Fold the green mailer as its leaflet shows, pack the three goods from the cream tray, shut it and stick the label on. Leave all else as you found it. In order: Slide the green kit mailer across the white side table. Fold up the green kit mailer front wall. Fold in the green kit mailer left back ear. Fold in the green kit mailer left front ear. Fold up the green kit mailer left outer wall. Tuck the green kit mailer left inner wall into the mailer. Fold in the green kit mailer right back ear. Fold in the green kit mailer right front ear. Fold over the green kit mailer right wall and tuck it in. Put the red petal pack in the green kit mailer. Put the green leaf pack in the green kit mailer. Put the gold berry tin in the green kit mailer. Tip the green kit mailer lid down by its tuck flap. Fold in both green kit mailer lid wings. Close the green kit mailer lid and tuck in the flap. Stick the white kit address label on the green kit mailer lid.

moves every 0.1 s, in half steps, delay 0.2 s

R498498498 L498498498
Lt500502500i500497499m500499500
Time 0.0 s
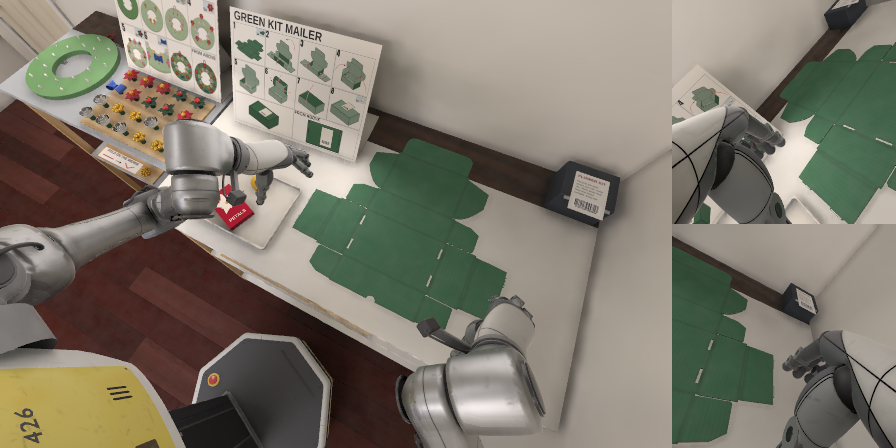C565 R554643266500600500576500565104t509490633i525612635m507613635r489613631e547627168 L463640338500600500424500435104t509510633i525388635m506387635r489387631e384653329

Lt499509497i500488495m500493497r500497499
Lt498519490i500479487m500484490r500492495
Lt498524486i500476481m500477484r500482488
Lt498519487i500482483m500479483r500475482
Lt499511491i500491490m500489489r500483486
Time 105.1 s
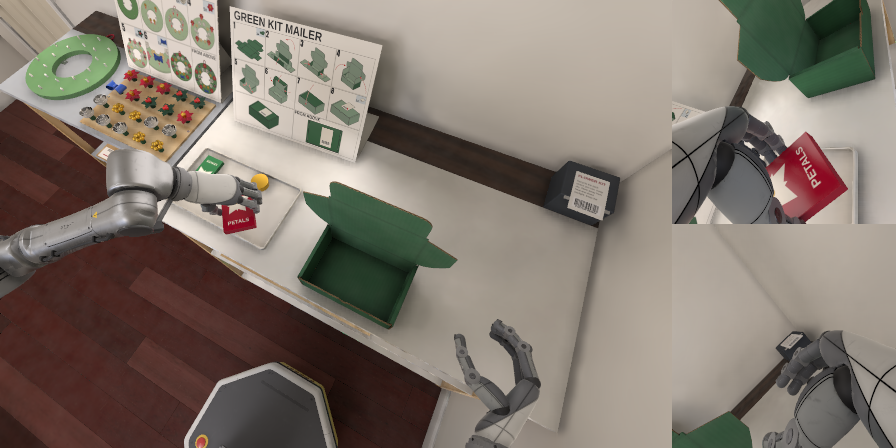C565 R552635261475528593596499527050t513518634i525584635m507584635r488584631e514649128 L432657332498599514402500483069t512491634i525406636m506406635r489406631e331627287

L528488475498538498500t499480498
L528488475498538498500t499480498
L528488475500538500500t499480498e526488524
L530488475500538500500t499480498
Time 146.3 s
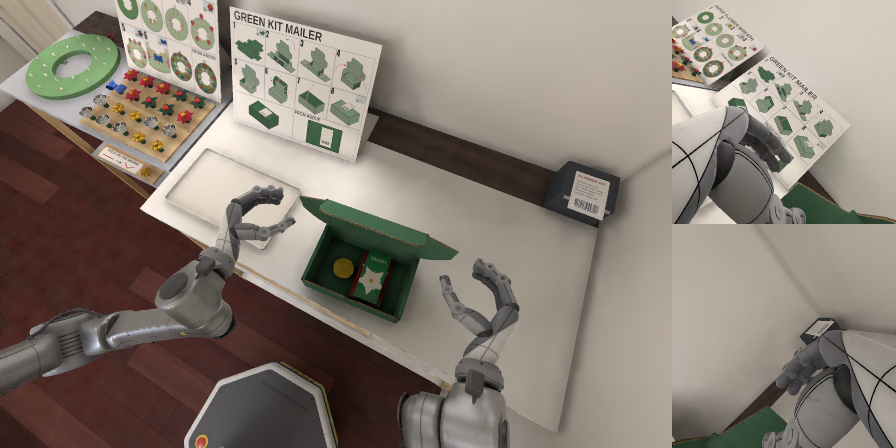C565 R549633287467526591594500534050t513518634i525584635m507584635r488584631e522651152 L465633321587526542544500410050t513482634i525416635m506416636r489416631e356657258

R482512550t500503500i500499500m500499500r500498500 L546514524t500497500i500501500m500502500r500501500
R484506524t501506500i500496500m500496500r500495500 L525506508t501494500i500505500m500506500r500505500
R488500499r500495500 L503498492
R491496489t501504500i500495500m500496500r500495500 L493496487t501496500i500505500m500505500r500504500
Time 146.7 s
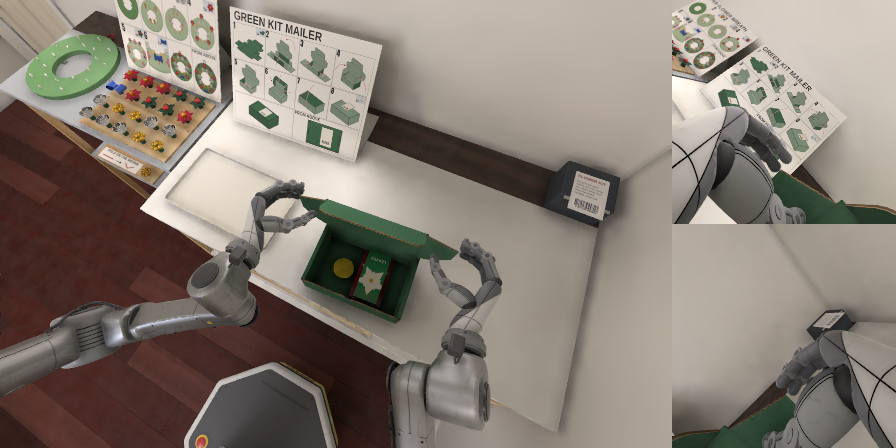C565 R545636298467526591594500534048t513519634i525583635m507584635r488583631e519655163 L476636327587526542544500410047t513481634i525417635m506417636r489416631e365656261

Ri500496500m500496500 Lt500497500i500502500m500501500r500503500
Rt500507499i500496500m500498500 L498500500t501488498i500506499m500504499
Rt501517496i499492498m500496499r500496500 Lt502480495i499510498m500507498r500507500
Rt502527492i499486496m500493498r500495500 Lt501483496i499510498r500502500
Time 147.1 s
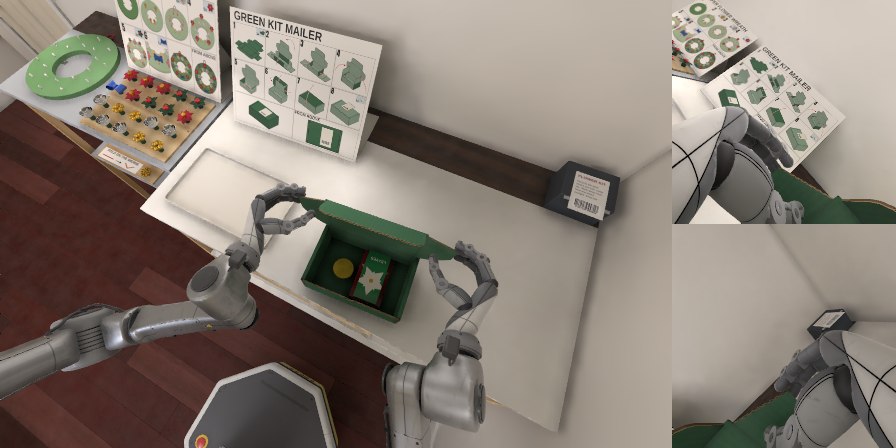C565 R544636297467526591594500534037t514524634i525577635m507578635r489578632e518655163 L475636325587526542544500410036t514475634i525423635m506423636r489421631e365657260

Rt501519495i499489498r500496499 Lt500489497i499508499m500506499r500502500
Rt500510497i500493499m500494499r500496499 Lt499493498i500506499m500505499r500503499
Rt499506499i500494499m500495500r500496499 Lt499493498i500505499m500505499
Rt499508497i500492498m500494499 Lt499492498i500505499m500505499
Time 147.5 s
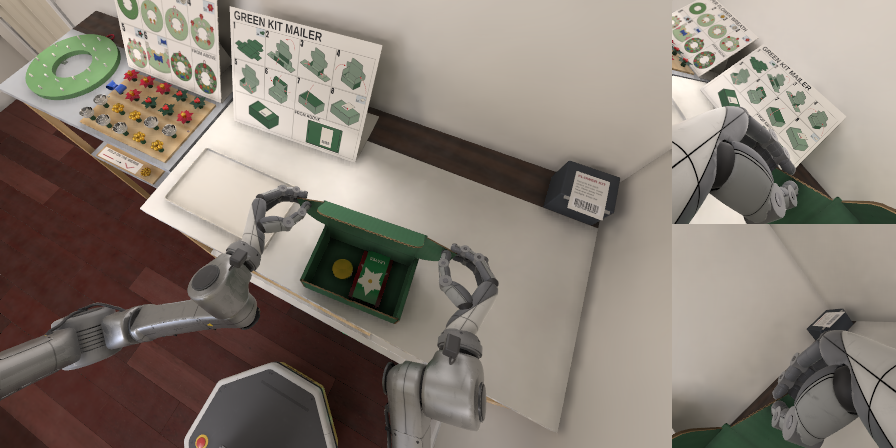C565 R544636297467526591594500534006t518547629i524566633m507572633r489574631e518655163 L475636325587526542544500410008t518456630i524434633m506430634r489424631e365657260

Rt500510496i499492498m500494499 Lt499491497i500505498m500505499
Rt500512495i499491497m500494499 Lt500490496i499507498m500506499
Rt500513494i499490497r500498500 Lt500489496i499508498m500506499r500502500
Rt500515493i499489496m499494498 Lt500488495m500506498r500502500
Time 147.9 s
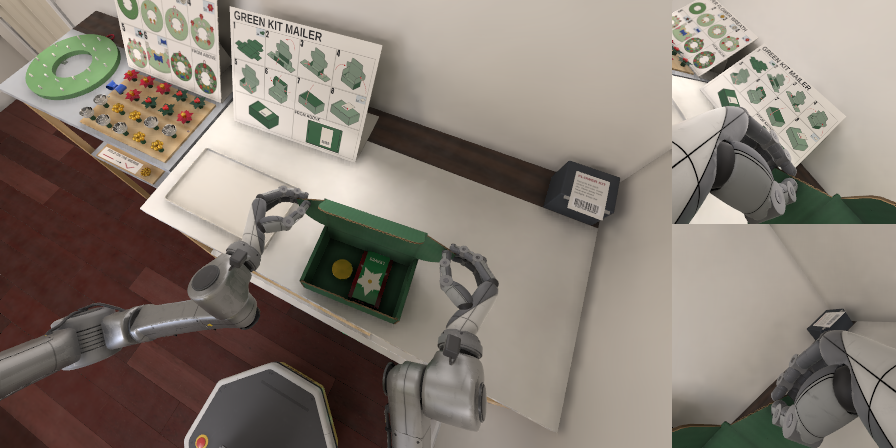C565 R545636297467526591594500534002t519548629i524563633m507568634r488572631e518655163 L475636325587526542544500410002t518454630i524437633m506433634r489426631e365657260

Rt501516493i498488496m499493498r500497500 Lt500486494i499509497m500507498r500502500
Rt501517492i498487495 Lt500484493i499511496m499508497r500503500
Rt501519491i498486495m500492498r500496499 Lt501483493
R494500497500502500500t501520490i498485494m500491497 L497498494500498500500t501482492i499512496m499508497r500503500
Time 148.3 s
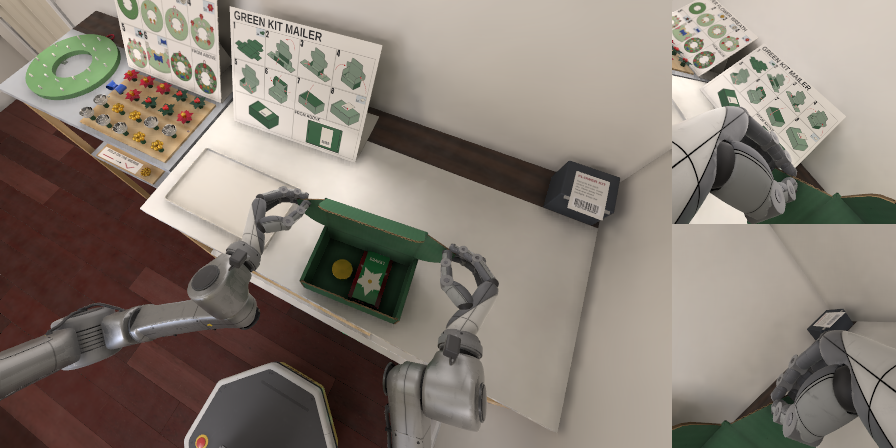C565 R545636297467526591594500534000t519549629i524563634m506567634r488571631e518655163 L475636325587526542544500410000t518453630i524438633m507435634r489427631e365657260

R489500489500506500500t501520490i498484494 L499498484500494500500t501481491i498513495m500509497r500503499
R480500482500510500500t501520490 L500500474500490500500t501480490i498514494m500510496r500504499
R474500478500512502500t501520490m500491497 L503500468500486500500t501479490i498515494m500511496
R466502481500514502500t501520490i498483493 L507500465498484500500t501480490e538510472
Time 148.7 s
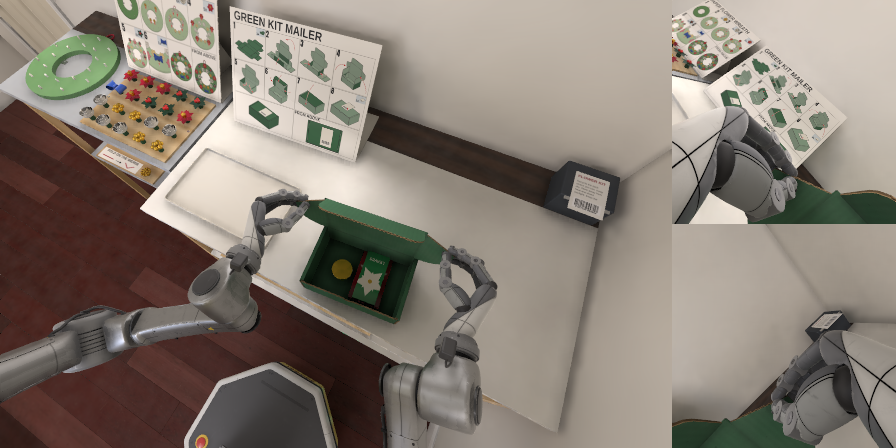C565 R544636295470526592595499532000t519550629i524562634m507566635r488570631e516656162 L475636323586526545546500411000t519452630i524438634m506435635r489429631e366657259

R463502485500518500500t501520490i498482493m499491497 L513502463498482500500t501480490i498516494m500511496r500502500e546508472
R459502490498518500500t501520490r500498500 L519502464498482500500t501479489i498517493r500503500
R457504494498518500500t501521489i498481492m499491497e429518518 L523504468498482502500t501479489
R458504500498516500500t501522489m500492497r500497500e451512515 L528504471498484502500t501478489r500503499
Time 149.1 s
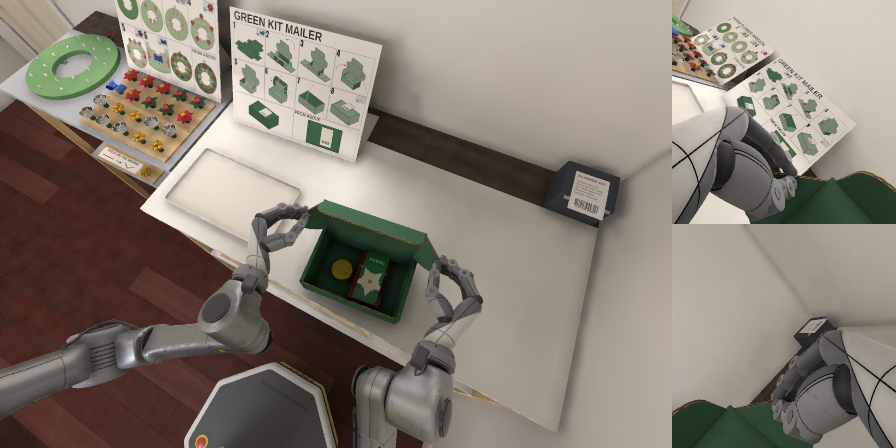C565 R538636291481527594598500520000t519550630i523562634m506565634r488568630e502661163 L476636316579526555557500418000t519451630i524439634m507437634r489432630e373659253

R458506504498512500500t501522488e473506511 L530504473498488502500t501477488r500503499
R465506507498508500500t501523487m500494497r500497499e489502509 L530504479498492502500t502476488m499508497
R471504509498506500500t502524487m500495498r500497499e497500508 L527504486498496502500t502475487m499507497r500501500
R479502508t502525486e501500508 L519502490498498502500t502474486r500501500
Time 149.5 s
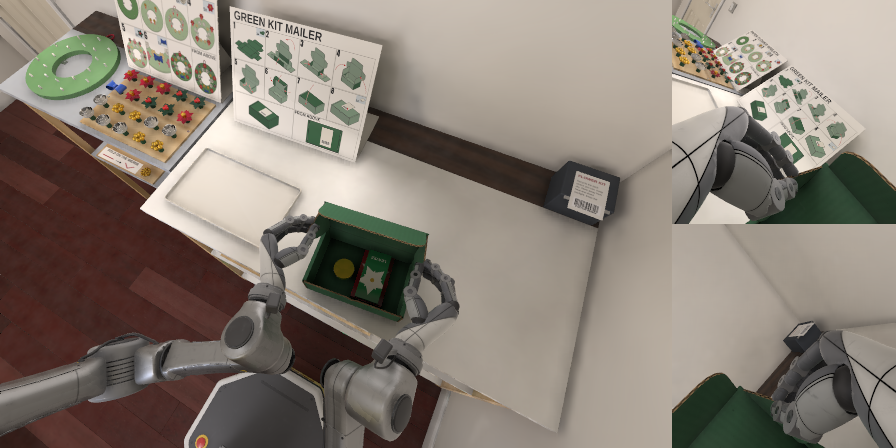C565 R531637291492528596600500509000t518548631i522563634m506563634r488565630e490664165 L480637311572528563566500425000t518453631i525439634m507439634r489436630e384660247

R484502505t502526486i500482493e505500506 L511502493t503474486i497516493
Rt502527485e506500501 Lt503474486
R492502505498496500500t502527485 Lt503474486
Rt502527485 Lt503474486r500501500
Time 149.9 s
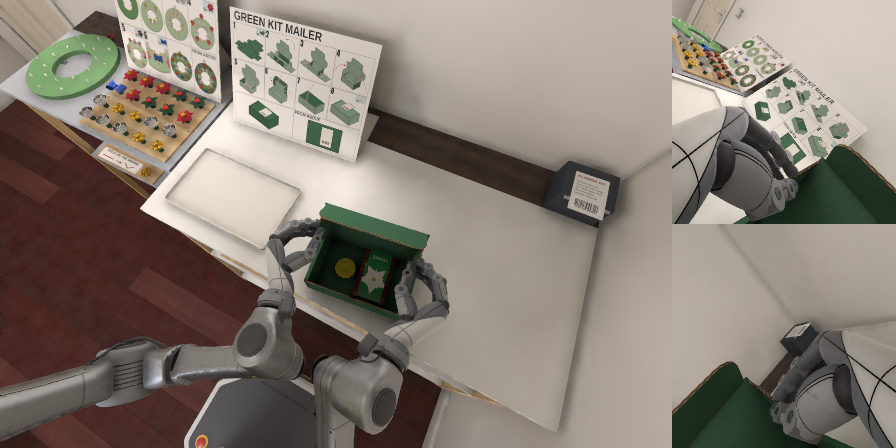C565 R528637291495529596600500505001t518547632i522563634m506564634r488563629e489664166 L482637310570529566568500427000t518454632i525438634m506438635r489437629e389660245

Rt502527485 Lt503474486
R490506497t502527485e509498489 L505506489t503474486
R482516482t502527485e519496466 L500516476t503474486
R479526472502494498500t502527485e517494448 L493528465502506502500t503474486r500501500
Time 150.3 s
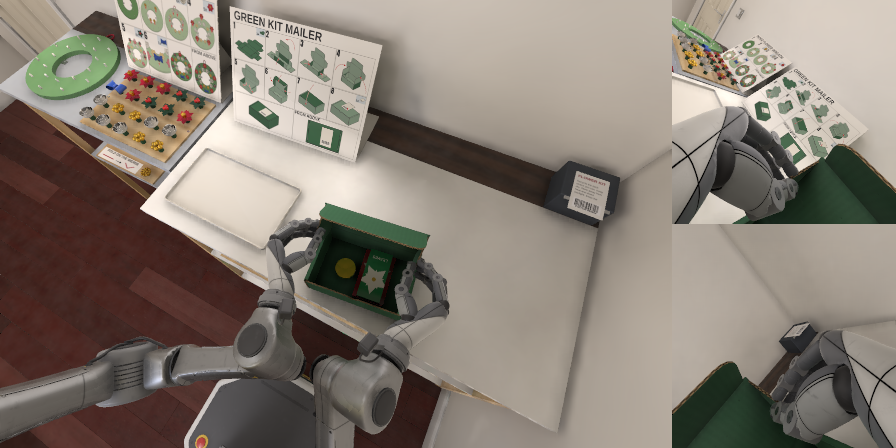C565 R528637291495529596600500505001t518547632i523564635m507564635r488563629e489664167 L483637310570529566569500427000t518454632i525438634m506438635r489438629e389660245

R481532470503490492500t502527485m500495498 L493534463506510503500t503473486
R483536471505486486500t502527485 L491538469511514507500t503474486i496518493
R488538475504484482500t502527485 L489542473515516511500t503474486i496518493r500501500
R490538479504484480500t502527485 L488542479517514512500t503474486
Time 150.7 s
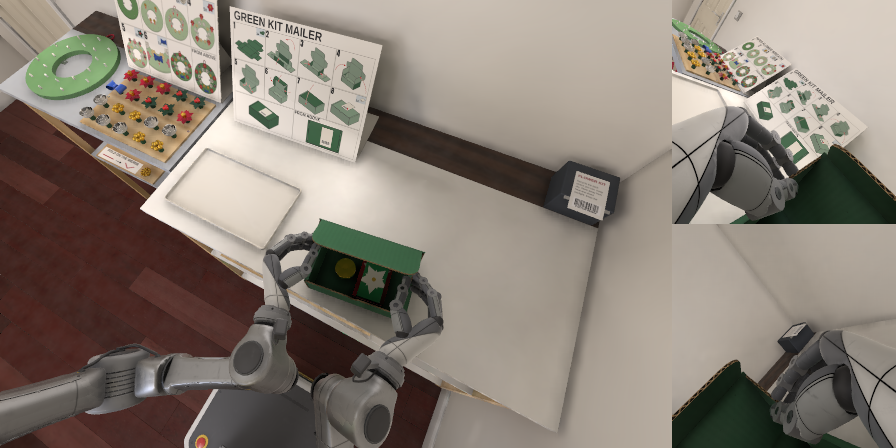C565 R526643284494527596600495507001t518547632i524564635m507563634r488563629e490664157 L480642303571527565567504426000t518453632i526437634m507437635r489439629e384661242

R492538483506486481500t502527485i498478491m499496499 L488542483517514512500t503474486i497520492
R495534486506488481500t502526486 L489540487515514511500t503473485i497520492m500507497e454498522
R495532490507488483500t502525486i497477490 L489538491513512509500t504473485m500505498e462496524
R493528495505490488500t502525486i496479491 L491534495509510507500t504472485m500503499r500501500
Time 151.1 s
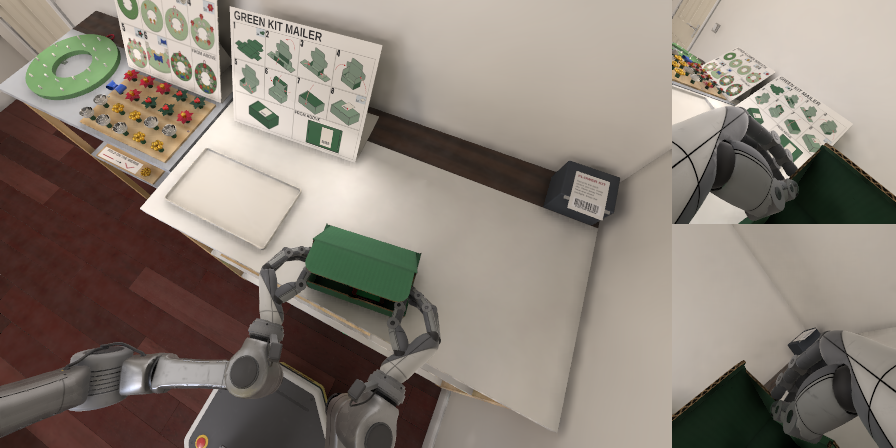C565 R526650279490524597597482514000t518548631i526566636m506563635r488562629e483663147 L477650299574523563560519422002t518455633i526436635m506439634r489439629e374662243

R494524497505492491500t501519490i495481492m500493497 L495530494507510505500t504471485
R494520499t501520490 L496524496504508504500t505470484m500502499
Rt501519490 Lt505470484
Rt501519489 Lt505470484r500501500
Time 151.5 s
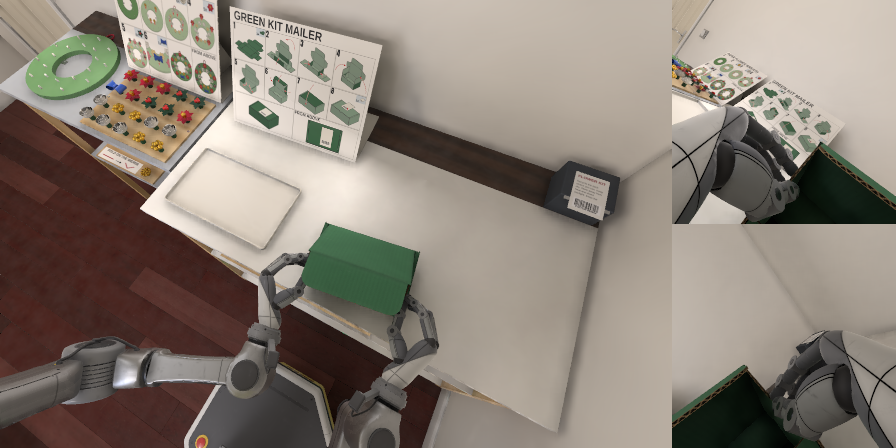C565 R525656277487520597595474518000t519553630i524563635m506558633r488562629e468664150 L476655297576519562557526422003t517457633i526435635m507440634r489440629e369662246

Rt501519489i499481492
Rt501519489 L500504498
Rt501519490 Lt505472486i495520492m500501500
Rt500511494i498487495m500499499r500502501 Lt504479490i496516494m500499501r500499501
R496500502500500498500t498494501i499498499m500507501r500506501 Lt504485494i497513496m500497502
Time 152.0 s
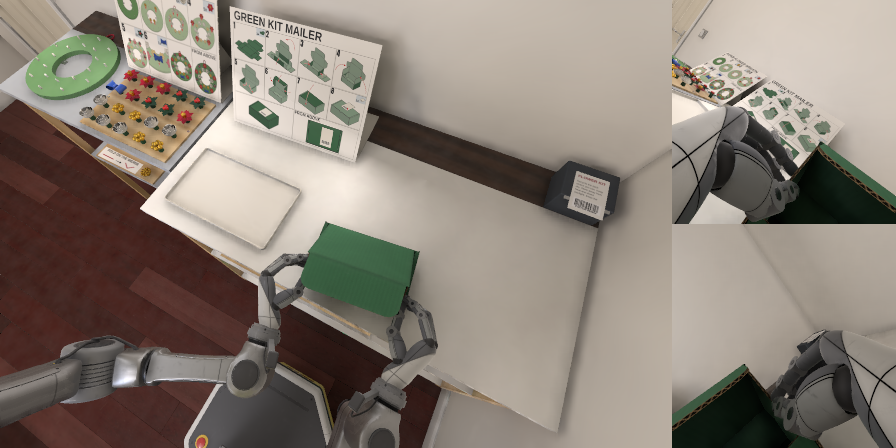C565 R525656277486521597595474519000t519553630i524562635m506558633r488562629e465664151 L476656298576519562557526422003t517457633i526435635m507440634r489441629e368662246

Rt496480504i500507500m500510501r500508502 Lt503489495i500510497r500499501
Rt496477504i501509500m500512502r500507501 Lt504492497i500508498m500503499
Rt496478503i501510501 Lt503494497i500507498m500503498
Rt499492501 Lt503495498i500506498
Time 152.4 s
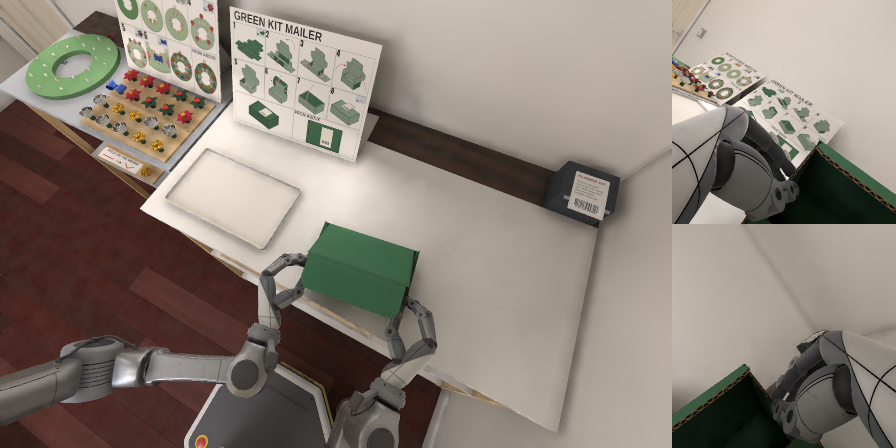C565 R525657277487521597595473519001t518546631i524563634m506564634r488568631e464664151 L476656297576519561556527422004t518456633i524435635m507437636r489440630e368662246

Rt500499501i500501501 Lt502496499i499505499m500499500
R502496496t500503500i500499500 Lt502497499i499504499m499500500
R510492475500496500500 Lt502497499
R520484452500492500500t500500499i500501500m500502500r500501500 Lt502498499
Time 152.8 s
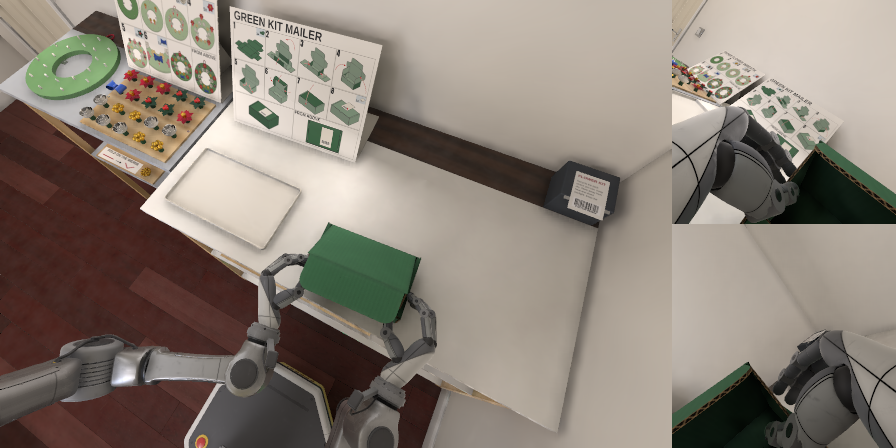C565 R525657278487521597594473519027t515528634i525572636m506571635r488572631e464664151 L476656297577520561555527421004t517457633i524436635m507439634r489440631e367662246

R539474448496490504500t499496500i500505500m500505500r500505500 Lt502497499i500503499
R557464461493490507500t499492500i500508500m500508500r500508500 Lt502497499m501500500
R564464492491490511500t498490500i500510500m500510500r500510500 Lt502497499
R560468523491490513500t498489500i500510500m500511500r500511500 Lt502498499
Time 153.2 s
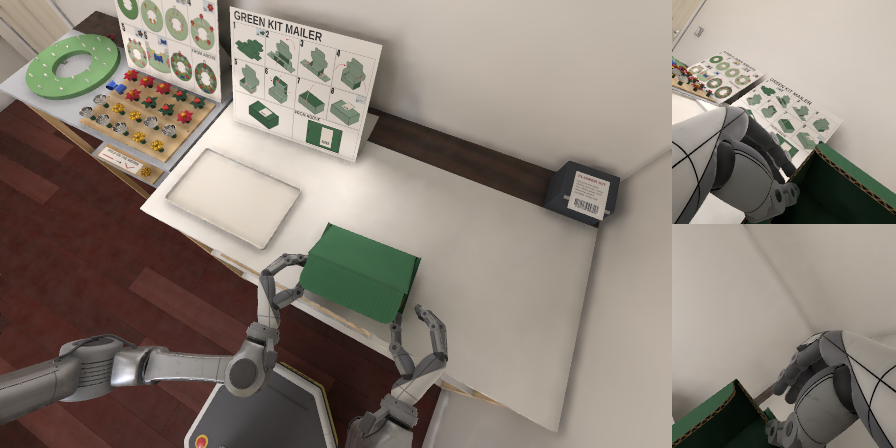C565 R529653270482522596594474523029t515528634i525573635m506573635r488574631e479662139 L476656297577520561555527421004t517458633i524436635m506439634r489440631e367662246

R549476554493492513500t498489500i500510500m500511500r500511500e644452533 Lt502498499
R539482577497494510500t498489500i500511500m500511500r500511500e608466564 Lt502498499m500499500
R534486589497494510500t498489500i500511500m500510500r500510500e584476581 Lt502498499
R532488589497492512500t498489500i500511500m500510500r500510500e572476586 Lt502497499
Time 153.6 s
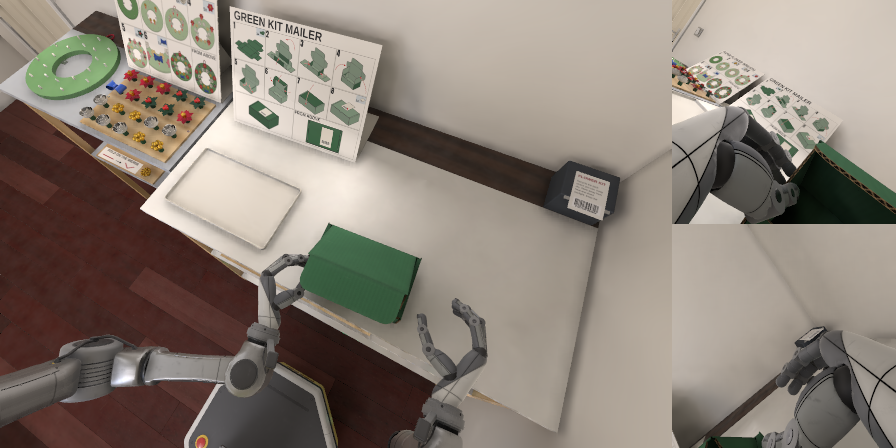C565 R542647274473525593594485532055t513515634i525586635m506587635r488587631e516651135 L476656297577520561555527421004t517458633i524436635m507439634r489440631e367662246

R530488590497492512500t498490500i500510500m500510500r500510500e562474587 Lt502497500
R530488590499494512500t498490500i500510500m500511500r500511500e546478588
R520490583499494510500t498490499i500510500m500511500r500510500e532484583
R504494570499496508500t499490498i500510498m500511499r500511499
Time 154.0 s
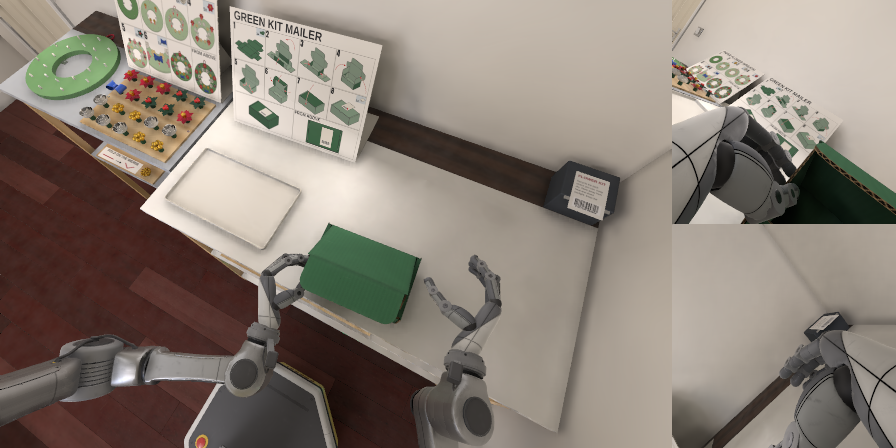C565 R550645295464522591592495538086t510500634i525602636m506602635r488603632e534645158 L476656297577520561555527421005t517458633i524436635m507438634r489440631e367662246

R476500548498498504500t499490496i500509496m500511497r500511497
R454504526t499492496i500506496 Lt501498499i500502499
R461504510 Lt500499500i500501500
Lt500501500i500499500
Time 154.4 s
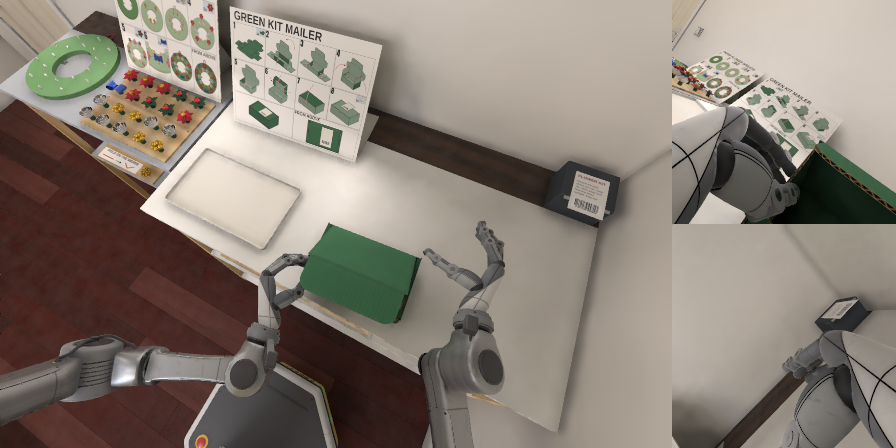C565 R551644308460520590591500540104t509489632i525611635m506615634r488615630e535644167 L476656297577520560555527421005t517458633i524436635m507438634r489440631e367662246

Ri500502499 Lm500499500r500499500
Lt500501500i500499500m500498500r500498500
Lt500501500i500499500m500498500r500498500
Lt500503500i500498500m500497500r500497500
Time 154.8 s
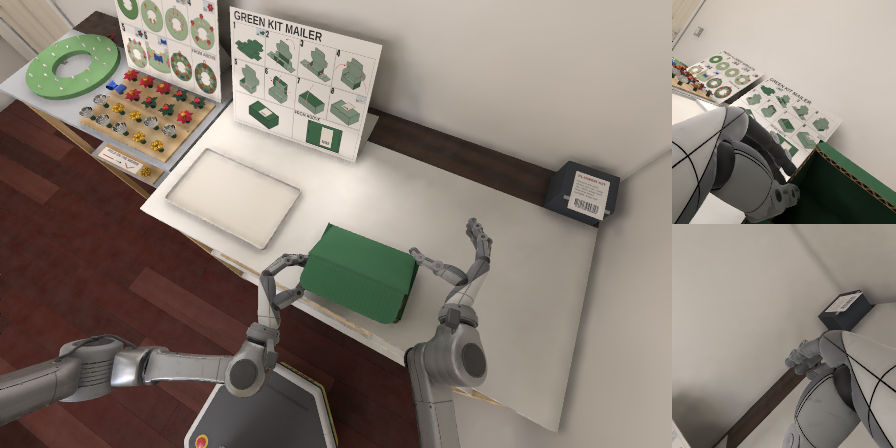C565 R546645309461521590592500540104t508484629i525618631m506619632r488619629e533646169 L476657297577521560555527421007t517459633i525434635m507438634r489440631e367662246

Lt499507500i500494499m500493500r500492500
Lt499508501i500494500m500493501r500491500
Lt499507501i500497501
L496498496i500500501
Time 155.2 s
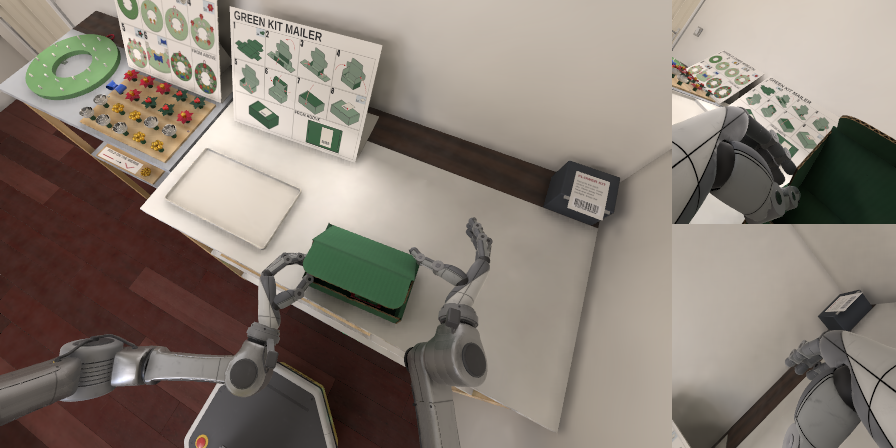C565 R546645309461521590592500540104t508484629i525618631m506619632r488619629e533646169 L476657297577521560555527421014t516463633i525431635m507434634r489435631e367662246

L476492480500496500500i500502500r500499501
L452486460500492500500
L438478461500492500500
L436472476t500501500i500499500m500499500r500499500
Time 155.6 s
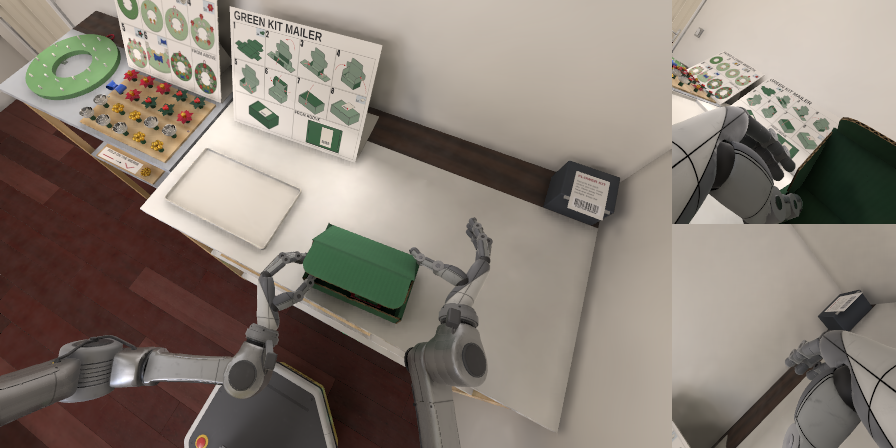C565 R547645310461521590592500540104t508484629i525618631m506619632r488619629e533646169 L474656296576521561555527421024t515469634i525428636m507429635r489428631e366662245

L439464495501500506500t499505500i500496500m500495500r500496500e448492505
L449450509499504514500t499508500i500492500m500492500r500493500e452488520
L468430523499510530500t498510500i500490500m500490500r500490500e473486537
L489414531498516548500t499508500i500492500m500492500r500492500e501486554
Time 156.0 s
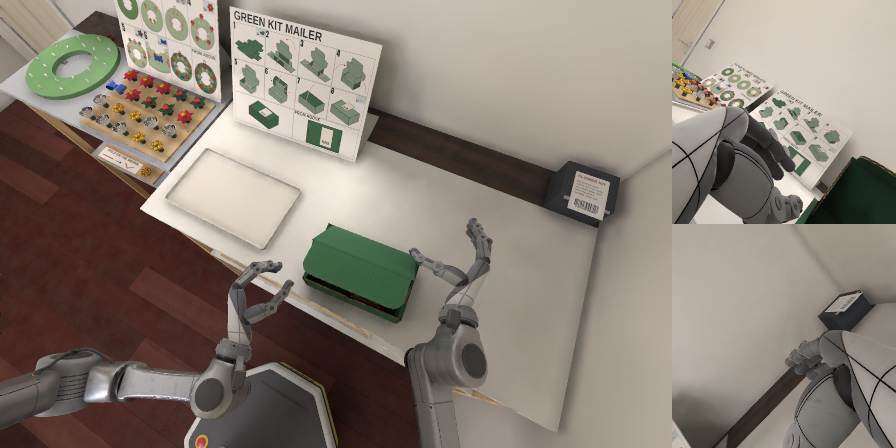C565 R546645309461521590592500540104t508484629i525618631m506619632r488619629e533646169 L461650291574523563557528423027t515471634i525428636m507428635r489427632e355662241

L505406532497518556500i500495500e529482574
L513406531497520558500e556476587
L530416525499520556500e585470593
L552430519499518554500e611462592
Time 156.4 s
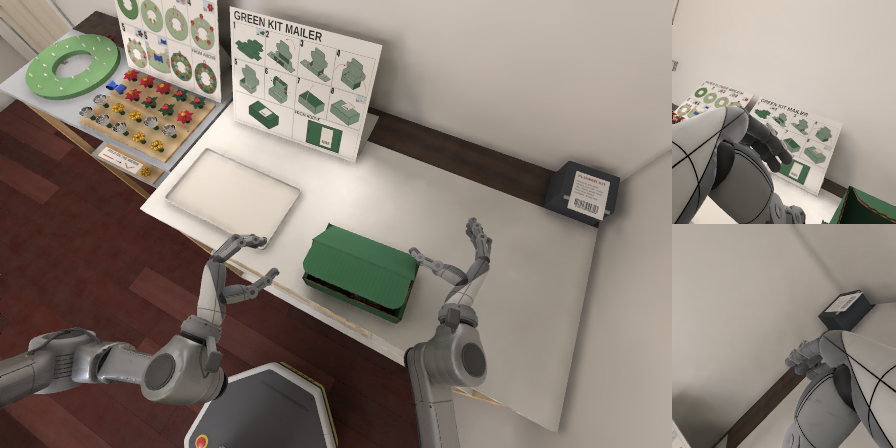C565 R546645309461521590592500540104t508484629i525618631m506619632r488619629e533646169 L458634297569547555537542417048t513481634i525417636m507417635r489417632e354659252

L577444511499518552500e632452582
R498498498 L597454505499516550500e641442569
L607460502498516548500e642432557
L609462502498516546500e635426546
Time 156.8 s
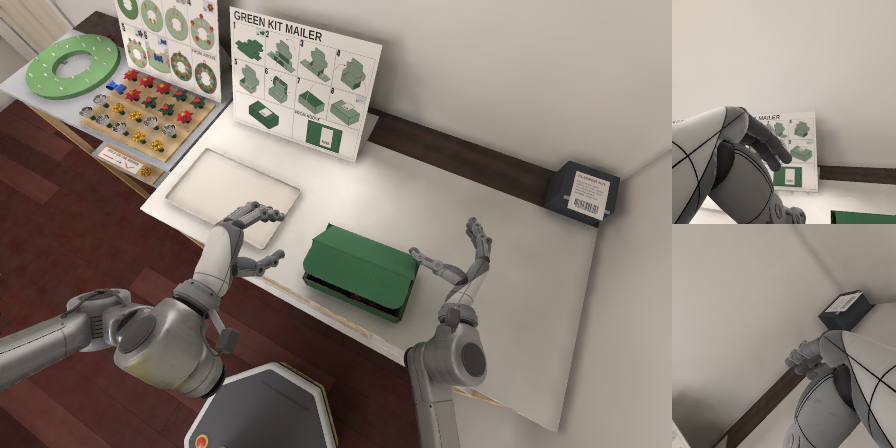C565 R546645310461521590592500540104t508484629i525618631m506619632r488619629e533646169 L469621301552572545506550413049t513482634i525416636m507416635r489416632e376651271

L606468500498514542500e623426531
L604476497497512536500e610428514
L603492485498510522500e592444496
L602508473499504508500e574454491
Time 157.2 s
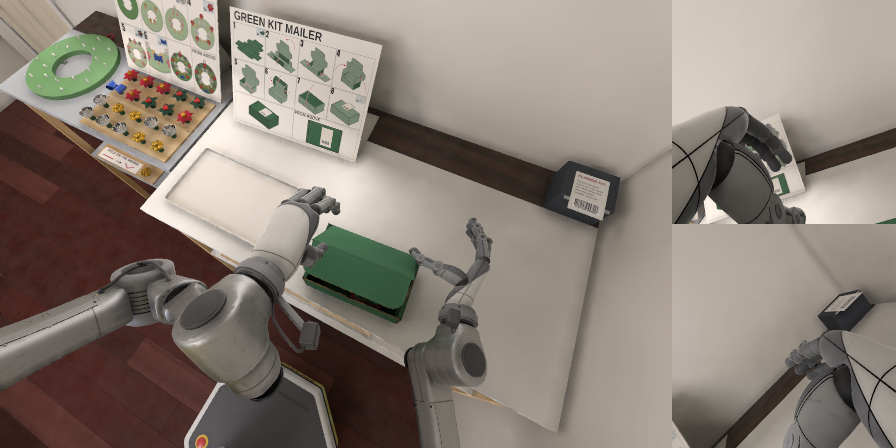C565 R546645309461521590592500540104t508484629i525618631m506619632r488619629e533646168 L492614301529587539479546414049t513482634i525416636m507416635r489416632e406636280

L599518467500502502500e562446502
L594520469e555436511
L558514481e533456509
L520504494e511482505
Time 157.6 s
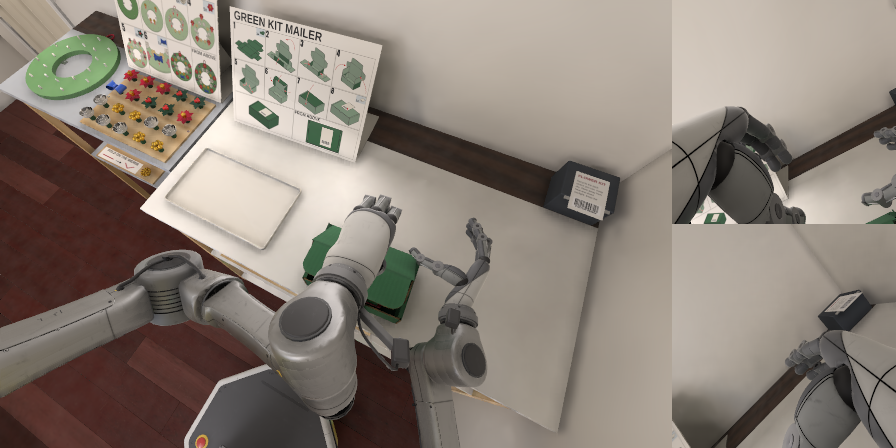C565 R546645309461521590592500540104t508484629i525618631m506619632r488619629e533646168 L514615296519591538470542414049t513482634i525416636m507416635r489416632e424623279

L498500500
L494500501500500496500
hold
R502502500 L498500498
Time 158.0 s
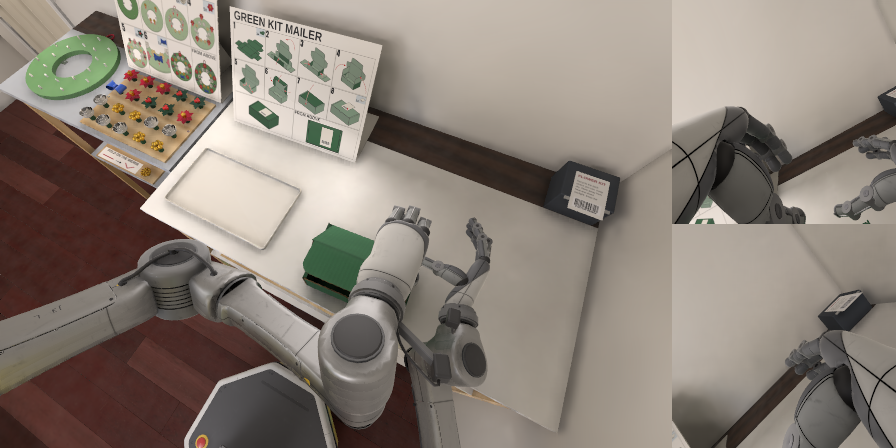C565 R546645310461521590592500540104t508484629i525618631m506619632r488619629e533646168 L522617293519591538470542414049t513482634i525416636m507416635r489416632e428617280

R514530505494506497500 L495514484500502500500e495500507
R527560512485512493500 L491528469500506500500e487500513
R528572526481510494500 L487536465500508500500e483510508
R521566536483506493500 L487538465500508500500e484520495
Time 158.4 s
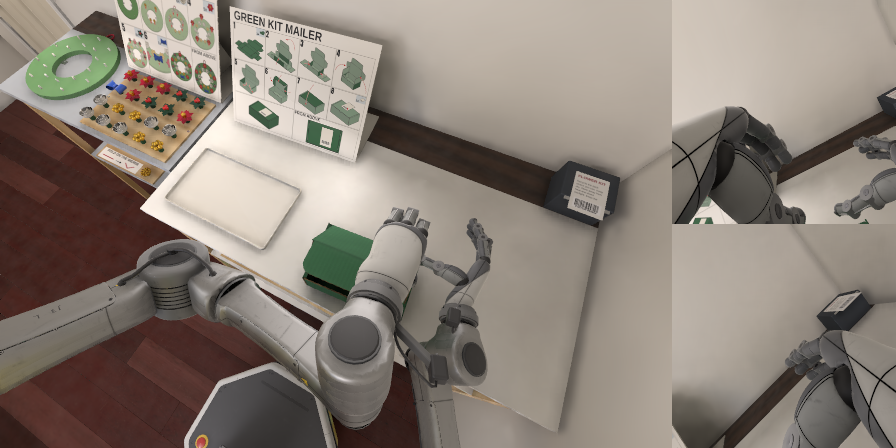C565 R548648310462523590592500539104t508484629i525618631m506619632r488619629e532647169 L522618292520590538470542415049t513482634i525416636m507416635r489416632e428618281

R512548523488502495500 L489540471e485524491
R500528502492500497500 L492542481498504500500e487522491
R497512492 L495544488e487520493
L497546494500500500500t500501500
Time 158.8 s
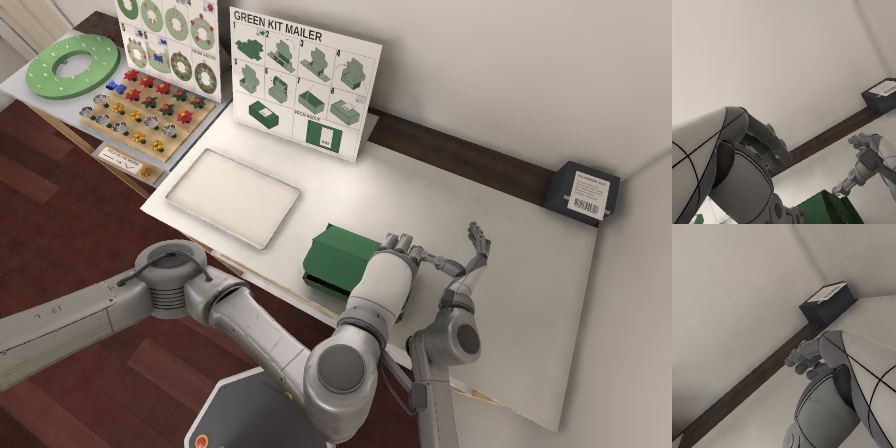C565 R553662316467534588594500535104t508484629i525618631m506619632r488619629e531647177 L520627285523590537466543416049t513482634i525416636m507416635r489416632e424621281

Rt499494498 L498548502t500501500
Rt499493498 L501546510
Rt499493498 L501542516
L504538522
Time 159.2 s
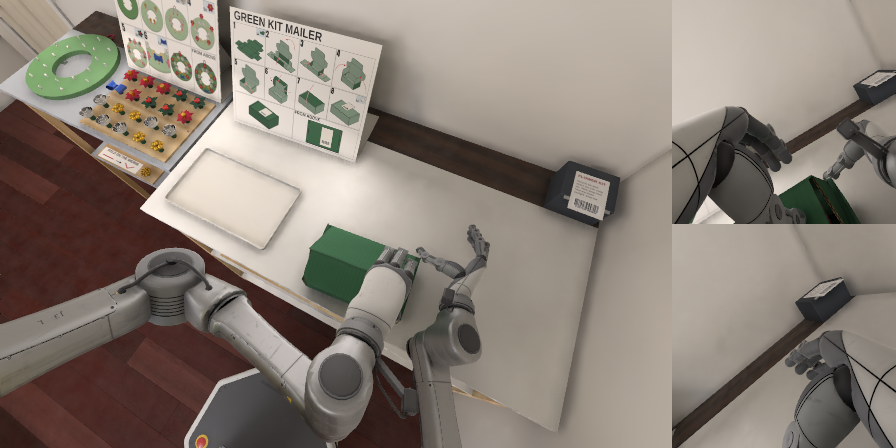C565 R554664315468536587594501534104t509488631i525618631m506619632r488619629e532646176 L520637283522590536465542417051t513483634i525416636m507416635r489416632e421626279

Rt499494498 L504524518t501496500
Rt499494497
Rt499494497 Lt501494500
R494498499 Lt501493500
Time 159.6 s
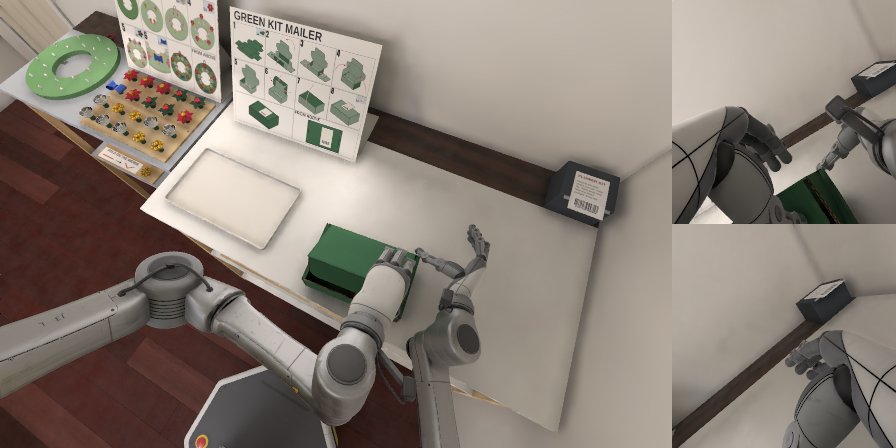C565 R554664315468536588594500534104t508486631i525618631m506619632r488619629e531646176 L521644286522591536464542416053t513486634i525416636m507416635r489416632e420628278

Rt499493497 L496504504
Rt499492497 L496514500t501492499e496500502
L495526494e496506498
Rt499492497 L493534495t501493500e493512493
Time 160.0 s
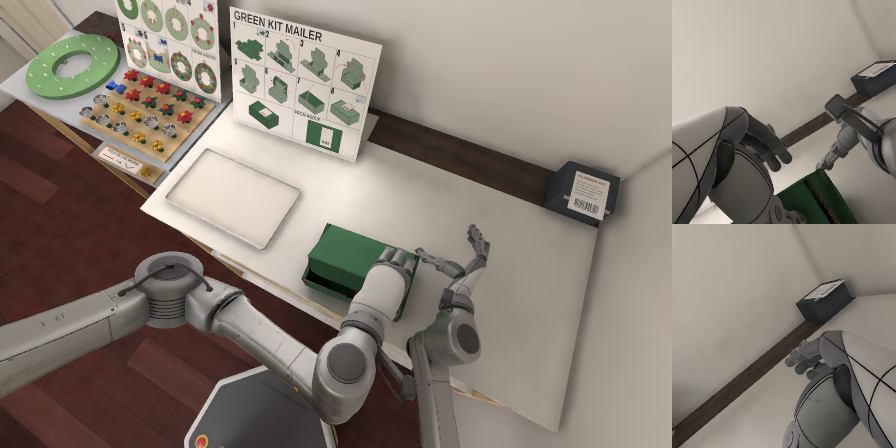C565 R554664315468536588594500534104t508486630i525618631m506619632r488619629e531646177 L521644286522591536464542416052t513485634i525416636m507416635r489416632e419628278

L493536495t501495500e493514491
Rt499493497 L493534495e493512493
L495534494t500497500e495510492
L496524498t500498500i500501500
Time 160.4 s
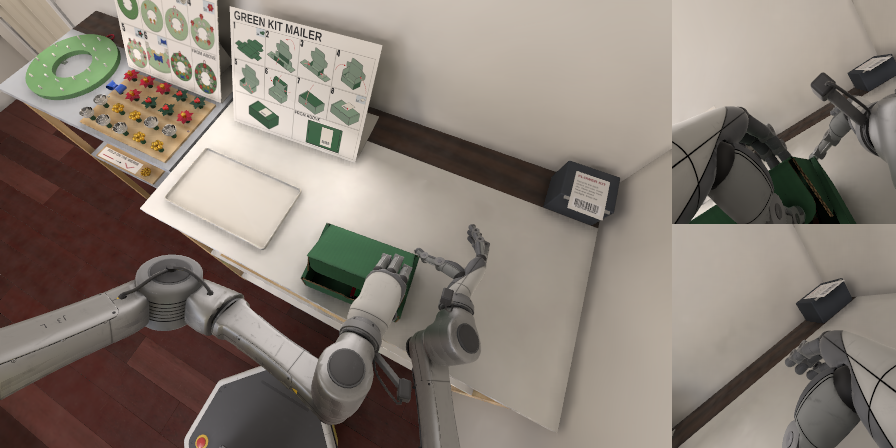C565 R554664315468536588594500534104t508484630i525618631m506619632r488619629e531647177 L520651285522591536465542416048t514480634i525416636m507416635r489416632e418630277

hold
Rt499493497 Lm499503500
Li500502500r500500499
Lt501497500i500499500m499502500r500497499
